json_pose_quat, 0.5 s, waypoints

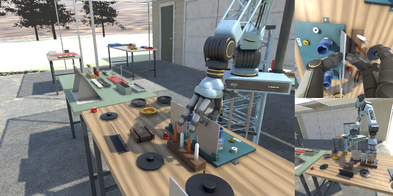R 698 -164 1013, 8 -8 -99, 74 -66 11, 0, tips 0 -13 173, 30 94 177, 0 7 174, -30 101 175. Base. Camera 1430 -121 1362, -88 -34 -33, -36 93 -3
{"arm": {"position": [0.698, -0.164, 1.013], "rotation": [0.052, 0.911, 0.409, 0.022], "gripper": 0.000, "thumb": [0.000, -0.013, 0.173], "index": [0.030, 0.094, 0.177], "middle": [0.000, 0.007, 0.174], "ring": [-0.030, 0.101, 0.175]}, "base": [0.000, 0.000, 0.000]}

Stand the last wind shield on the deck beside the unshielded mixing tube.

{"arm": {"position": [0.698, -0.164, 1.009], "rotation": [0.051, 0.911, 0.409, 0.023], "thumb": [0.000, 0.022, 0.151], "middle": [0.000, -0.043, 0.132], "ring": [-0.030, 0.107, 0.170]}}
